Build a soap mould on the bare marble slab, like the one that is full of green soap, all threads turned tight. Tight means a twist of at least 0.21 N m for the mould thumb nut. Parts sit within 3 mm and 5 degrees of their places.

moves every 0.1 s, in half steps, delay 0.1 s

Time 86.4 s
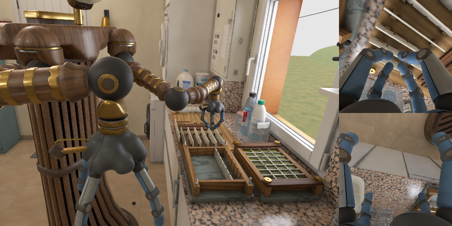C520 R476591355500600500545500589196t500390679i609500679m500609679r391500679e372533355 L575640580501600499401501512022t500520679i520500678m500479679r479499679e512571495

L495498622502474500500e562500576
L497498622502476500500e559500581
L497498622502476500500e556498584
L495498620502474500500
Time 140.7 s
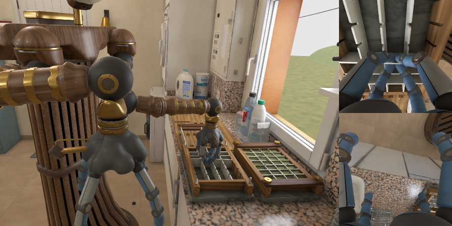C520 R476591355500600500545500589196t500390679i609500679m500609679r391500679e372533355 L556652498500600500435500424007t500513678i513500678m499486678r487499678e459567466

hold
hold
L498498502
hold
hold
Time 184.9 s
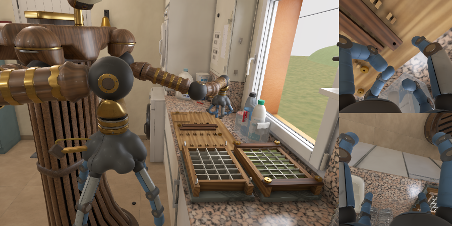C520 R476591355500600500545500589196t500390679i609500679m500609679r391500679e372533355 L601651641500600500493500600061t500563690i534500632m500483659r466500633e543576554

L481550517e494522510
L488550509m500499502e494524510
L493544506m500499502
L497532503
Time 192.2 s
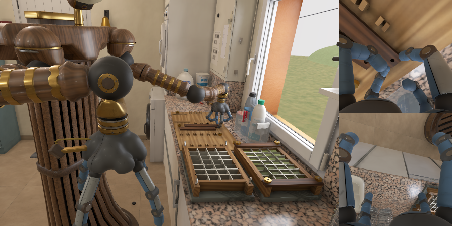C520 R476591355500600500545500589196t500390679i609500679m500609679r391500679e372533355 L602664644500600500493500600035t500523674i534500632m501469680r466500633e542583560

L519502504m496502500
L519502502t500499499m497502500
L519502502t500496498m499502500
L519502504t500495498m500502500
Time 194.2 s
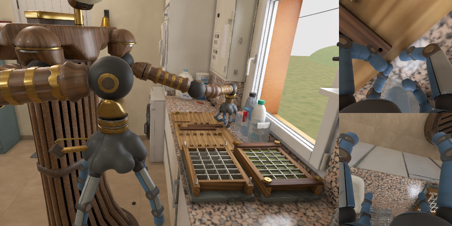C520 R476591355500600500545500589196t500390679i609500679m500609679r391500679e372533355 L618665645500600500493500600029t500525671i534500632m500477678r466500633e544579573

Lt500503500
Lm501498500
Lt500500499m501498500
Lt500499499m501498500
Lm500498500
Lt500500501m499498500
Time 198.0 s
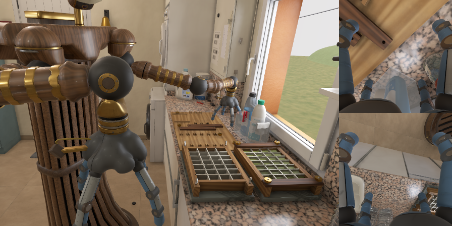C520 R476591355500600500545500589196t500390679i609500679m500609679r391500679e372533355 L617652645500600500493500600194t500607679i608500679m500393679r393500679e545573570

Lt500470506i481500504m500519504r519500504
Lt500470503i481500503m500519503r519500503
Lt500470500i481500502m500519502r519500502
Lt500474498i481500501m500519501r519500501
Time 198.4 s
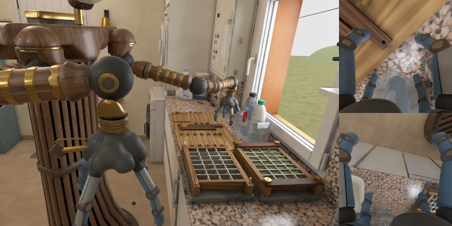C520 R476591355500600500545500589196t500390679i609500679m500609679r391500679e372533355 L617652645500600500493500600130t500567687i583500685m500417684r417500685e545573570

Lt500482497i481500500m500519500r519500500
Lt500487496i481500499m500519499r519500499
Lt500488494i481500498m500519498r519500498
Lt500491495i481500497m500519497r519500497
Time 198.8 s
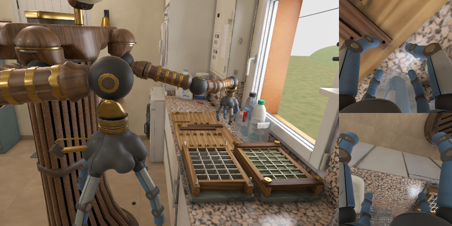C520 R476591355500600500545500589196t500390679i609500679m500609679r391500679e372533355 L617652645500600500493500600082t500542683i560500685m500441685r441500685e545573570

Li482500496m500518496r518500496
Li484500496m500516496r516500496
L494498499500498500500t500495500i488500497m500512497r512500497
L478500495500488500500t500490500i487500498m500512498r513500498
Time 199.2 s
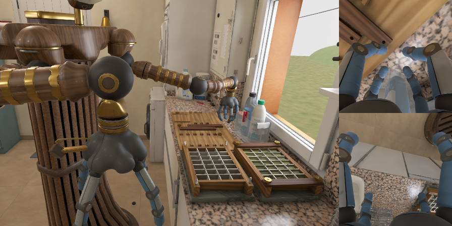C520 R476591355500600500545500589196t500390679i609500679m500609679r391500679e372533355 L617652645500600500493500600053t500535679i538500680m500462680r462500681e545573570

L462500488500472500500t500487500i485500499m500514499r515500499
L451500482500452500500t500487499i486500499m500513499r514500499
L445500482500436500500i487500499m500513499r514500499e495504450
L443502482500430500500t500494500i494500500m500508500r506500500e495500452
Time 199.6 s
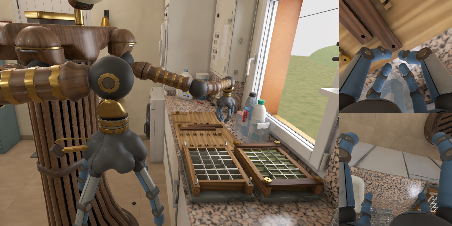C520 R476591355500600500545500589196t500390679i609500679m500609679r391500679e372533355 L609653642501600500466500594024t500520679i523500679m500476679r477500679e544575562

L445500484500428502500t500496500i494500500m500505500r506500500e494500454
L445502484498428502500t500500499i499500499m500501499r502500499e493500459
L445502484498428502500t500492496i487500494m500512494r513500494e493496463
L445500484498430502500t500499500i498500500m500503500r502500500e491496461
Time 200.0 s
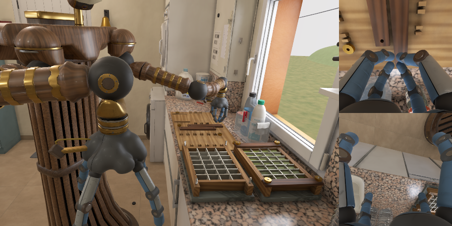C520 R476591355500600500545500589196t500390679i609500679m500609679r391500679e372533355 L597653638501600500422501563013t500516678i516500678m500483678r484500679e543575551

L443500484500430502500t500495498i491500496m500508496r509500496e491498461
L443502484500428502500t500495497i491500495m500508495r509500495e492496463
L445502484498428500500t500501501i502500501m500498501r497500501e492492465
L445500484498430500500m500497503r496500502e493490469
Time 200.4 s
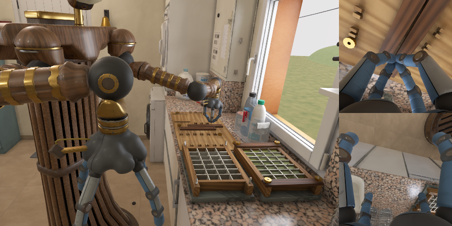C520 R476591355500600500545500589196t500390679i609500679m500609679r391500679e372533355 L585653635501600500401501513004t500512677i511500676m500488676r489500677e541574542

L445502484498430502500e490494467
L445502484500428502500e490492467
L445502484500428502500e490490467
L445500484498430502500e491488469
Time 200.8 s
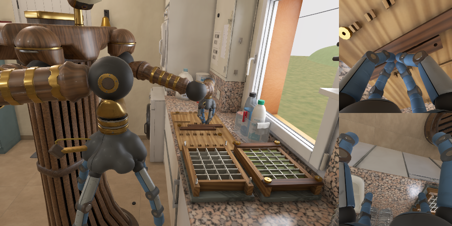C520 R476591355500600500545500589196t500390679i609500679m500609679r391500679e372533355 L573654631501600501409501460010t500515679i514500678m500485679r486500679e539571535

L445502486498434500500e492488475
L454502488498452500500e493490477
L463502492500472502500e494494483
L479500497500488502500e495500489
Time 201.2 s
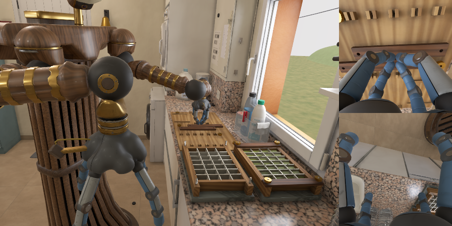C520 R476591355500600500545500589196t500390679i609500679m500609679r391500679e372533355 L563654627501600500433501426010t500515679i514500678m500485679r486500679e537569529

hold
hold
hold
hold
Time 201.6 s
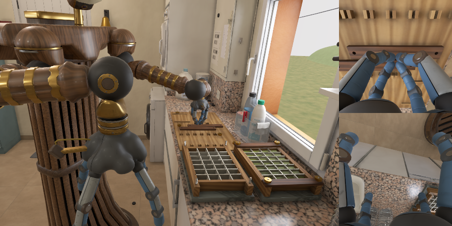C520 R476591355500600500545500589196t500390679i609500679m500609679r391500679e372533355 L561654627500600500436500424010t500515679i514500678m500485679r486500679e536568527

hold
L499502504
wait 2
L500502502
L500514502
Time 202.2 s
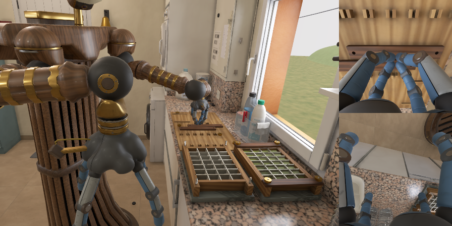C520 R476591355500600500545500589196t500390679i609500679m500609679r391500679e372533355 L561654627500600500435500424010t500515679i514500678m500485679r486500679e537569528

L498524502
L498526502
L498522502
L498518502
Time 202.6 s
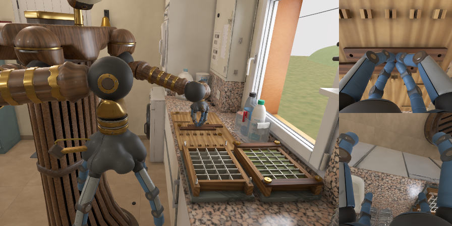C520 R476591355500600500545500589196t500390679i609500679m500609679r391500679e372533355 L561659627500600500435500424010t500515679i514500678m500485679r486500679e536571528

L498514500
L498508500
hold
hold
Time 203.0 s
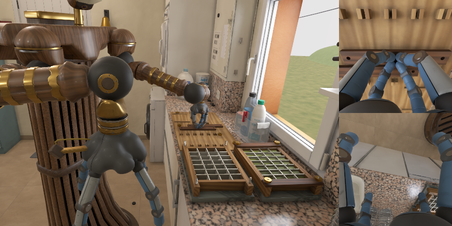C520 R476591355500600500545500589196t500390679i609500679m500609679r391500679e372533355 L561661627500600500435500424009t500515679i514500678m500485679r486500679e536573528

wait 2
L498504502
hold
Lt500501500
hold
L500504500
L501504494
L500504484t500500501m500499500
L501504477
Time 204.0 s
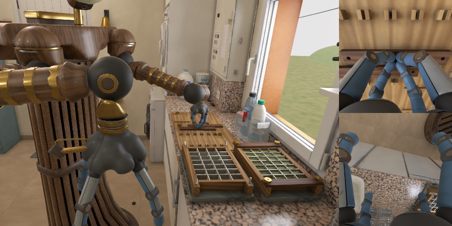C520 R476591355500600500545500589196t500390679i609500679m500609679r391500679e372533355 L561662627500600501435501424009t500515678i514500678m500486679r486500679e535573528

L501504475m500498500
L501504477t500502501
L502504481m500499501r499501501
L502504489r498501501
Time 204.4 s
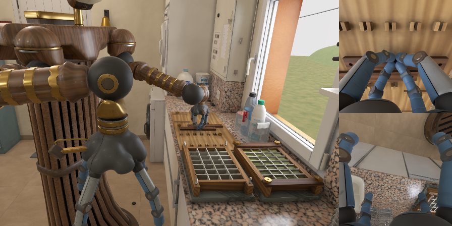C520 R476591355500600500545500589196t500390679i609500679m500609679r391500679e372533355 L561662621500600501435501424010t500515679i514500678m499485678r486499678e533573523

L499504496m501499501
hold
Lt500499500m502499501
L498500500t500502500i503500501m502496501r495502501
L498484500t500508500i509500501m502490501r488502501
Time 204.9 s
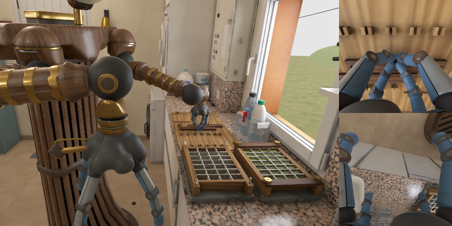C520 R476591355500600500545500589196t500390679i609500679m500609679r391500679e372533355 L562662620500600501435501424011t500515679i514500678m499485679r486499679e532573522

L500462502t500514499i514500500m502482500r481501500
L501442504t500517500i517500500m500482500r483499500e507464496
L499436504t500517500i519500500m499483500r484499500
L498442502t500517500i519500500m499484500r484499500
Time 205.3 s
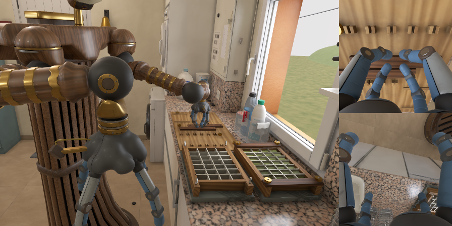C520 R476591355500600500545500589196t500390679i609500679m500609679r391500679e372533355 L562654620500600500435500424038t500528679i526500678m501471679r470501679e533569521

L498456502t500513500i515500500m499488500
L500476502m500492500r492500500
hold
hold
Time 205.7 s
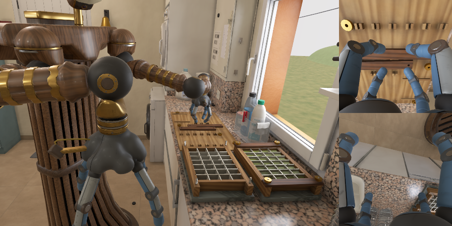C520 R476591355500600500545500589196t500390679i609500679m500609679r391500679e372533355 L562644619500600500435500424071t500546679i545500679m500455679r455500679e534564520

hold
L518502516
L544502529
L571504543e527496555
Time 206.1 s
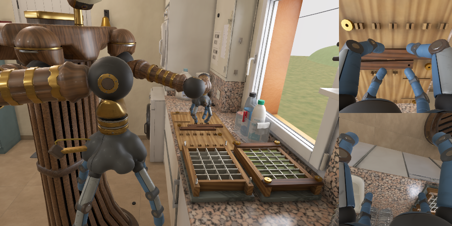C520 R476591355500600500545500589196t500390679i609500679m500609679r391500679e372533355 L563645621500600500435500424073t500547679i547500679m500454679r454500679e535564522

L593506555500498500500e533494572
L602506561e534498585
L604506562500498498500e531498591
L602506561
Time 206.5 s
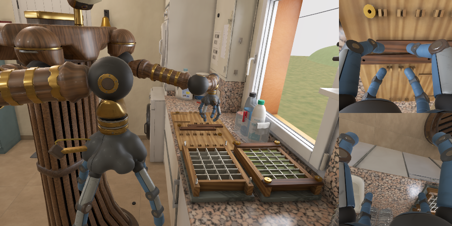C520 R476591355500600500545500589196t500390679i609500679m500609679r391500679e372533355 L582646631498600500436499423073t500547679i547500679m500453679r454500679e541563537

L595504556501498496500
L574504545
L552502529
L526500515
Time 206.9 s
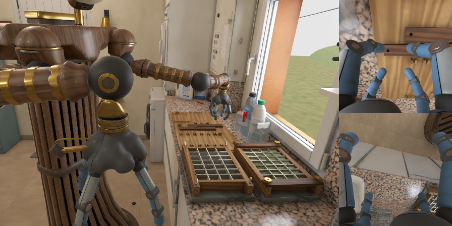C520 R476591355500600500545500589196t500390679i609500679m500609679r391500679e372533355 L602647642498600500437499422073t500547679i547500679m500453679r454500679e546564556

hold
hold
hold
hold
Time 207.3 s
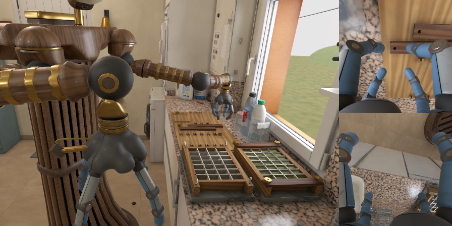C520 R476591355500600500545500589196t500390679i609500679m500609679r391500679e372533355 L606647644500600500437500422073t500547679i547500679m500453679r453500679e547564560

hold
L498518502e499506504
L498536502e497514507
L498552502e496526511
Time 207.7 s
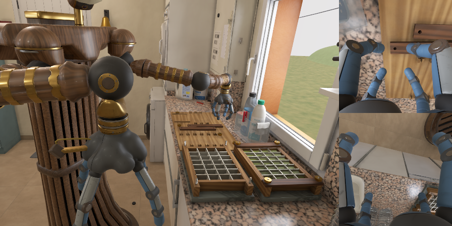C520 R476591355500600500545500589196t500390679i609500679m500609679r391500679e372533355 L606649644500600500437500422073t500547679i547500679m500453679r453500679e547564560

L498556500e497532513
L498548500e496528509
L498536500
L498526500
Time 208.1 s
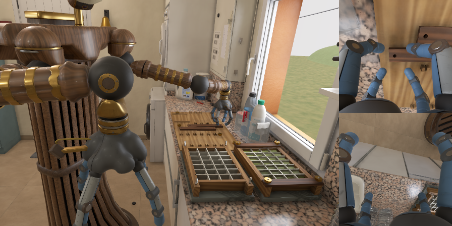C520 R476591355500600500545500589196t500390679i609500679m500609679r391500679e372533355 L606660644500600500437500422073t500547679i547500679m500453679r453500679e546570562

L496520501
L498510500
L498502500
hold
